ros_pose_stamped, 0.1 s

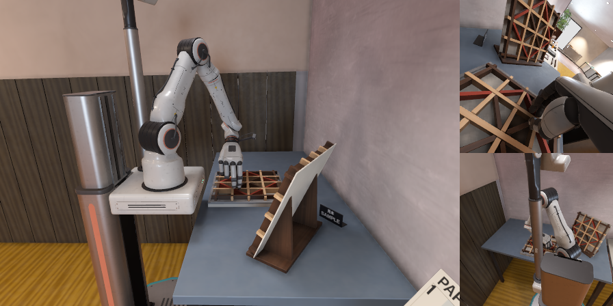R 325 222 62, 0 -8 -100, 1 -100 8, 8, tips 21 53 175, 33 83 178, 9 83 177, -14 57 94, -30 55 85. Base. Camera 355 -892 554, -5 95 -29, 100 4 -3
pose: {position: {x: 0.3255, y: 0.2225, z: 0.0618}, orientation: {x: 0.999, y: 0.005, z: 0.001, w: 0.041}}
gripper: {position: 0.0085}
thumb: {thumb_x: 0.0211, thumb_y: 0.0534, thumb_z: 0.1752}
index: {index_x: 0.0335, index_y: 0.0831, index_z: 0.1777}
middle: {middle_x: 0.0091, middle_y: 0.0832, middle_z: 0.1775}
ring: {ring_x: -0.0144, ring_y: 0.0569, ring_z: 0.0938}
little: {little_x: -0.0303, little_y: 0.0554, little_z: 0.0849}
base: {forward: 0.0000, left: 0.0000, turn_left: 0.000}

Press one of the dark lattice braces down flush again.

pose: {position: {x: 0.3248, y: 0.2216, z: 0.0646}, orientation: {x: 0.999, y: 0.006, z: -0.001, w: 0.045}}
gripper: {position: 0.0359}
thumb: {thumb_x: 0.0211, thumb_y: 0.0338, thumb_z: 0.1772}
index: {index_x: 0.0334, index_y: 0.0919, index_z: 0.1783}
middle: {middle_x: 0.0091, middle_y: 0.0949, middle_z: 0.1780}
ring: {ring_x: -0.0145, ring_y: 0.0573, ring_z: 0.0936}
little: {little_x: -0.0294, little_y: 0.0553, little_z: 0.0845}
base: {forward: 0.0000, left: 0.0001, turn_left: 0.000}
